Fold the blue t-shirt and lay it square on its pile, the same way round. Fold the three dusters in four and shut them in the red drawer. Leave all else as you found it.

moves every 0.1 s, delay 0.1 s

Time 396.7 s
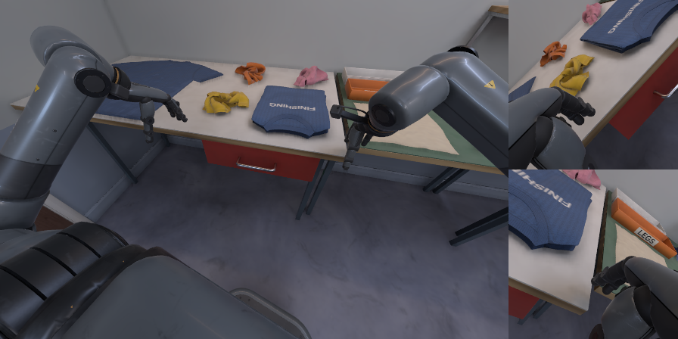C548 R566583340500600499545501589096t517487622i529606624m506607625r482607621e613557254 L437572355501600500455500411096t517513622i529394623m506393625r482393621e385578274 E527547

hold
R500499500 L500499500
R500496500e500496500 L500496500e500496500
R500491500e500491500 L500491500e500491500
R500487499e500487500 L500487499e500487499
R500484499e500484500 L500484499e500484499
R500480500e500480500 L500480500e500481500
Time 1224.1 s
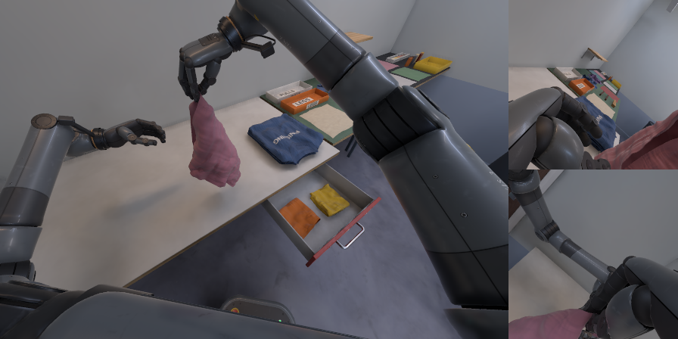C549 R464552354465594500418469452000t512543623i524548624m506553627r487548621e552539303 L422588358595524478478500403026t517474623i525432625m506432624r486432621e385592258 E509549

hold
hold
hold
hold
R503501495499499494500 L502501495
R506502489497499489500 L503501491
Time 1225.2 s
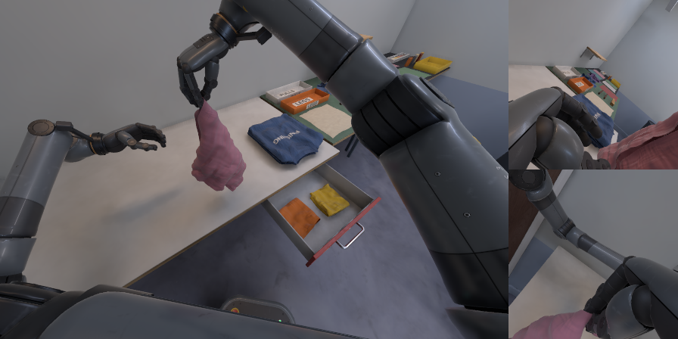C549 R468553348487599494414486451000t512543623i524548624m506554628r487548621e549534303 L424589353595524479478500402026t517474623i525432625m506432624r486432621e385592252 E509549

R506503487496498487500 L504502489
R506503487496498487500 L504501489
R506503487497498486500 L504501489
R506503487497498486500e490491496 L504501489
R506503487497498487500e492488496 L504501489
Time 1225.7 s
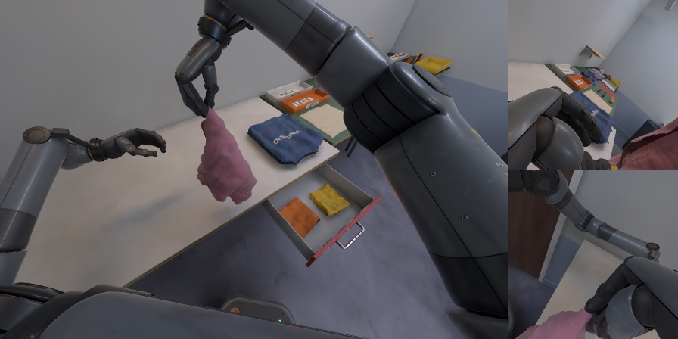C549 R472555341513598488414505449000t512543623i524548624m506554628r487548621e544531301 L426590347595524479478500402026t517474623i525432625m506432624r486432621e384593245 E509549

R506504487497499487500e492488496 L504501489
R507504487497499487500 L504501490
R506503487496498487500 L504501489
R506504487496498486500 L503501489
R506504487497499486500e490494496 L503502489
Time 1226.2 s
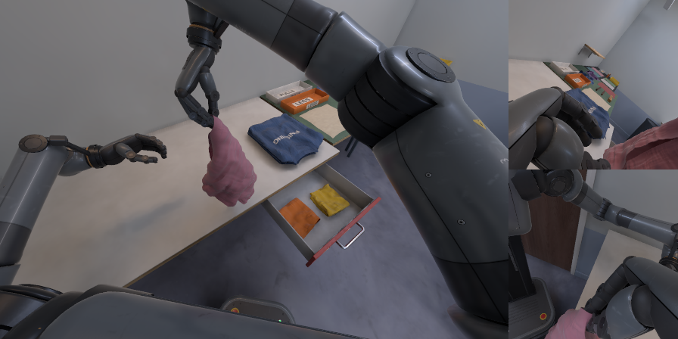C549 R476557334536592483419522446000t512544623i524548624m506554628r487548621e540527299 L428590341595524478478500402026t517474623i525432625m506432624r486432621e385594240 E509549

R506503488497499487500e492491494 L503501490
R504502492498499492500e494494497 L503500494
hold
hold
hold
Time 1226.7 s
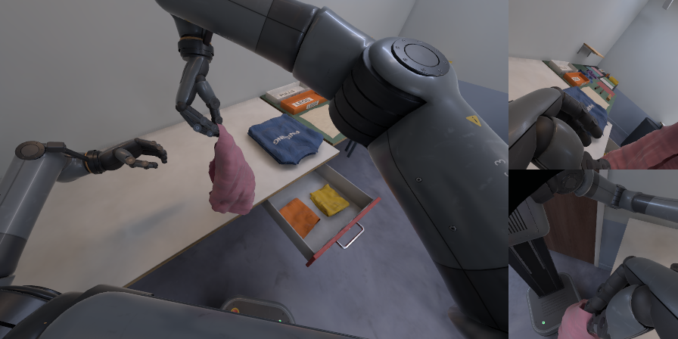C549 R479558329552583481425534443000t512544623i524548624m506554628r487548621e536525298 L429591337595524478478500402026t517474623i525432625m506432624r486432621e386595236 E509549

hold
hold
hold
R500500499
L501500499
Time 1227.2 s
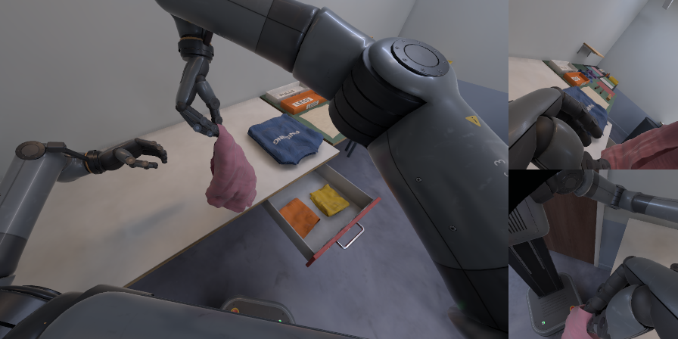C549 R479558329552583481425534443000t512544623i524548624m506554628r487548621e536525298 L429591337595524478478500403026t517474623i525432625m506432624r486432621e386595236 E509549

hold
hold
hold
hold
hold
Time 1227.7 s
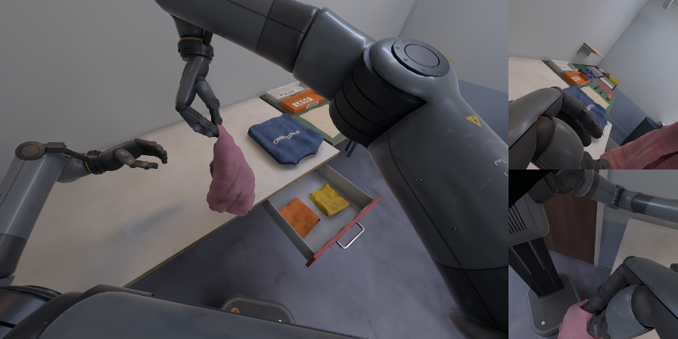C549 R479558329552583481425534443000t512544623i524548624m506554628r487548621e536525298 L430591337595524478478500403026t517474623i525432625m506432624r486432621e386595235 E509549

hold
hold
L500499500
hold
hold
